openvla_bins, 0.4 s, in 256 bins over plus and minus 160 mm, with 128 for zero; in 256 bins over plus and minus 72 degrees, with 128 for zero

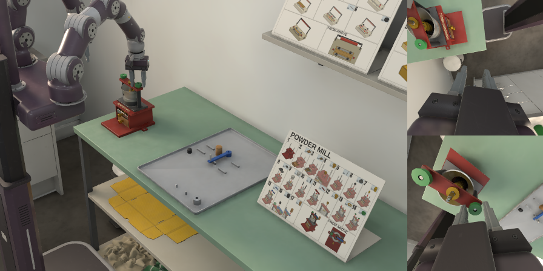R -279 -223 2690, 0 85 53, 100 5 -7, 38. L -523 -326 2701, 4 91 41, -94 16 -28, 38. Base. Camera 2276, 0 -85 -52

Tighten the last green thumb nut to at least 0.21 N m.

128 128 128 128 54 82 103 128 128 128 128 128 128 103 128 128 128
